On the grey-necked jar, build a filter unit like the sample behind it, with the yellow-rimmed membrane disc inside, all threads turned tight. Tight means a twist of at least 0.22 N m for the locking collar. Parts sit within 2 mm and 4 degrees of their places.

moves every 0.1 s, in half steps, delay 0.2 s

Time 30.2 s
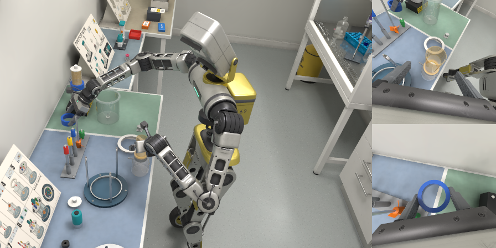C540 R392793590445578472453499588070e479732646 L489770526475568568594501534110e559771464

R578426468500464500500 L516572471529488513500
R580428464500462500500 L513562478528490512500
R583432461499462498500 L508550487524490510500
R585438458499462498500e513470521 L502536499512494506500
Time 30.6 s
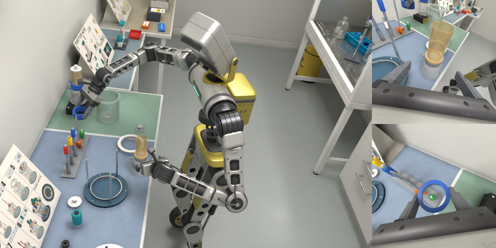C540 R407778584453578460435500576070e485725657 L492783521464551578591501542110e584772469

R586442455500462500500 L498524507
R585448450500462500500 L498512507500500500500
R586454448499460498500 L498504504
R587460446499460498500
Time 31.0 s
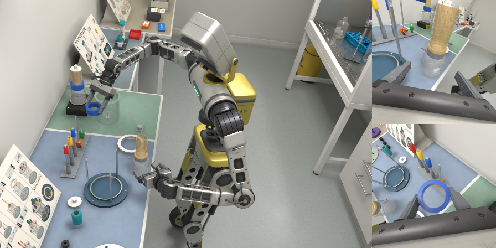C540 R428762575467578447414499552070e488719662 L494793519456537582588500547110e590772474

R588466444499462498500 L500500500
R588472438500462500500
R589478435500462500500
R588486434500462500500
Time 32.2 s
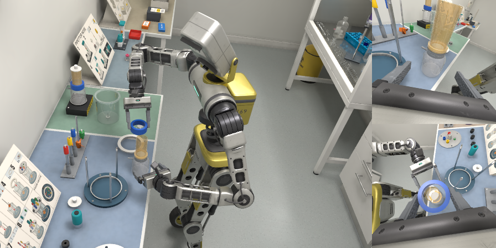C540 R483752535517579440404500472070e472720639 L493794519456537582588500547110e590772475

R502514499
R498510501
R498508501
hold
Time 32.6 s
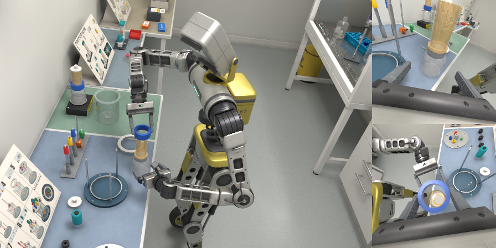C540 R486755532520578441405500469070e471723636 L493794519456537582588500547110e590772475

hold
hold
R500512500 L495508511
R498526501 L489516523
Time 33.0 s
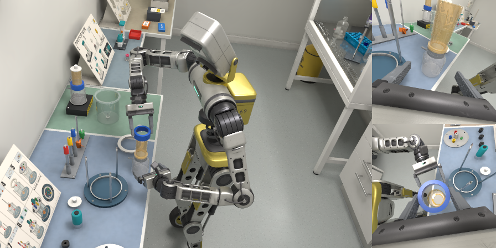C540 R486757533520578441405500469070e471723636 L493794519456537582588500547110e590772475

R498534504 L478530538e478518531
R500536503 L472542553
R500536503 L470542554
R500538500 L476536545
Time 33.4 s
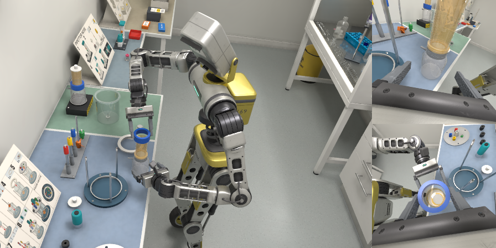C540 R486761533520578441405500469070e472725637 L491797524456537582588500547110e587775478

R499544498 L483528535
R500554500 L489518523
R500560500 L494510512
R500560500 L498504504500500500462
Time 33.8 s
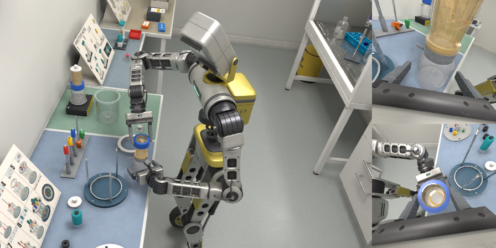C540 R485770533520578441405500469070e474730637 L485805534456537582588500547110e581778485

R500548500
R501534502
R501528502
R500522500
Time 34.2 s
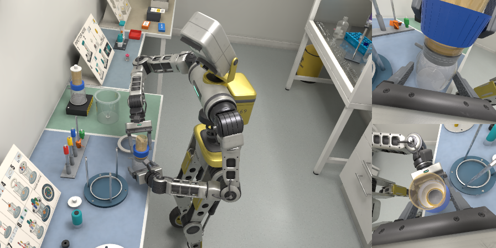C540 R485782533520578441405500469070e476735637 L485807536456537582588500547081e580778486

R500512500
L500500500500500500492
hold
hold
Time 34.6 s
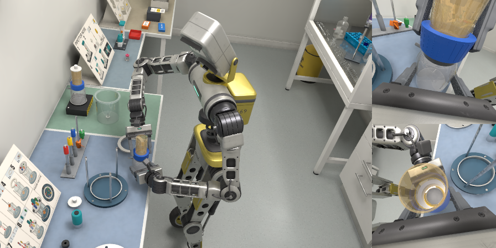C540 R486787533520578441405500469070e477738637 L485807536456537582588500547079e580778486

hold
R498502501500506500500e498494501
R498502501500516500500 L500502500
R497502500501530502500
R496502501502544499500
R496502501500556500500
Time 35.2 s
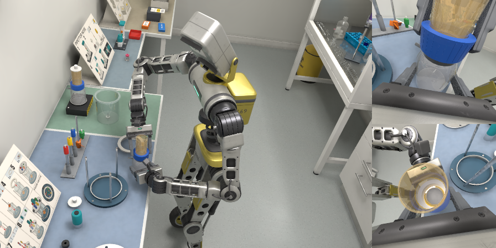C540 R486787533518578440404500472070e477737638 L485807536456537582588500547079e580778486

R496502501500566500500
R496502501500570500500
R496502501500568500500
R496500501500558500500
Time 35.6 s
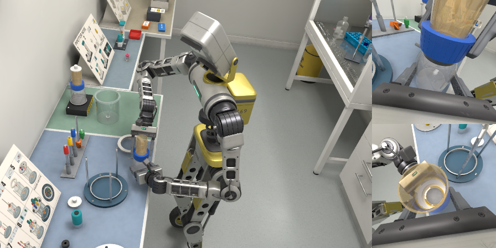C540 R485787533491578439401500513070e481745638 L484807536456536582588500547079e580778486

R496500501500544500500e510530466
R497500500500536500500e473488463
R498500501500538500500e430434445
R497502502500550500500e424422419
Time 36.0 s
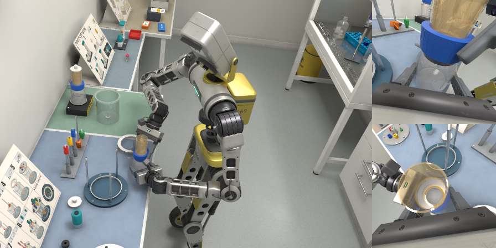C540 R485787533467579448415500553070e486755631 L484807536456536582588500547079e580778486

R497502502500556500500e458460415
R497502502500552500500e486492426
R497502502500542500500e494496440
R497502502500528500500e495492459
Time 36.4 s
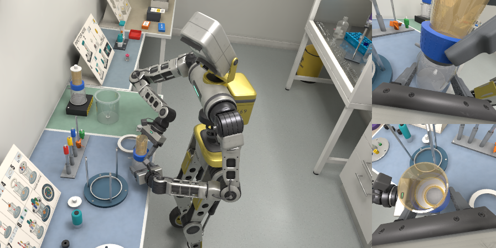C540 R484787533453578460435500576070e474743616 L484807536456536582588500547079e580778486

R498502501500518500500
Re499498488
hold
hold
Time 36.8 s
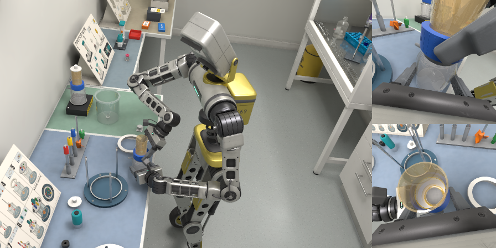C540 R484787534444578474457500590070e473743606 L484807536456536582588500547079e580779486

R498502501500500500516
hold
hold
R502500499
